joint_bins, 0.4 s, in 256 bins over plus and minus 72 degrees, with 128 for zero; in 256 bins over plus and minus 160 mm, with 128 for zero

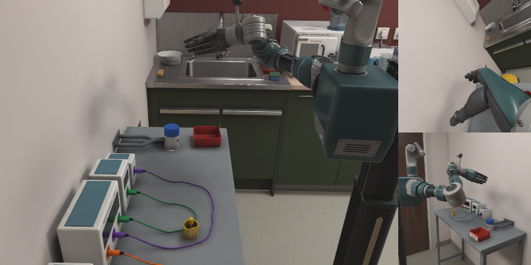R joints 81 64 -48 138 38 -107 158, 513 -234 425, 92 28 -27, 23 -95 -19, 96, tips 15 -12 123, 21 106 124, 4 106 125, -13 107 122, -28 104 102. Torso joints 712. Base. Camera 352 922 685, 9 -89 -45, -99 -11 2

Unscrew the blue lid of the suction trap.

128 127 127 128 127 127 128 255 128 128 128 128 128 128 128 128 128 128 128 128 128 128 128 128 127 128 128
